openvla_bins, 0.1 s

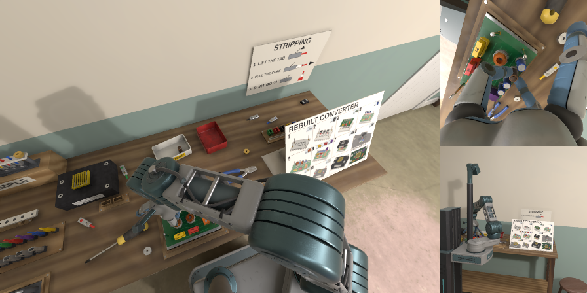R -148 208 594, 0 53 85, -17 -83 53, 13, tips 0 -16 156, 118 0 143, 0 16 156, -119 0 143. Base. Head 70 58. Camera 693, 0 -53 -85

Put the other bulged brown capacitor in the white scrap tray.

128 128 128 128 115 107 0 128 128 128 128 128 128 128 128 128 128 128 128 128 128 128 128 128
